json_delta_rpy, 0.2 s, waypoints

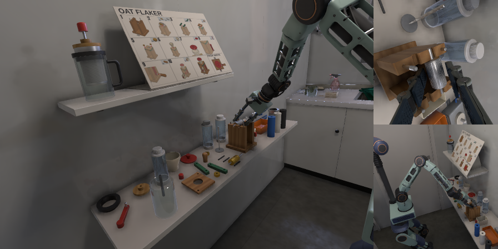R 622 -214 142, 67 1 -74, 74 1 67, 40. Base. Camera 108 597 480, 71 -62 -33, -68 -73 -11

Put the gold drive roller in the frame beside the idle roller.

{"arm": {"position": {"x": -0.4, "y": 0.2, "z": 0.7}, "rotation": {"roll": 0.0, "pitch": -0.1, "yaw": -0.5}}, "base": {"forward": 0.3, "left": -0.3, "turn_left": 0.0}}
